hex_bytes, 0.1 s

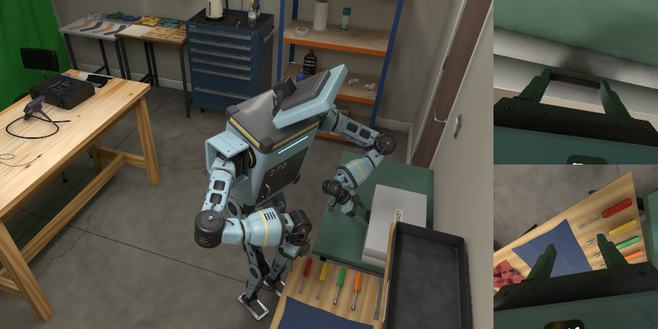R 178 1214 915, 1 100 0, 59 0 81, 70. L 531 1304 1225, 76 58 -29, 35 0 94, 80. Base. Camera 2192, 0 63 77, 100 0 0

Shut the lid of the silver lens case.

8008008008008008005E280580180680C82C7EF544800800800
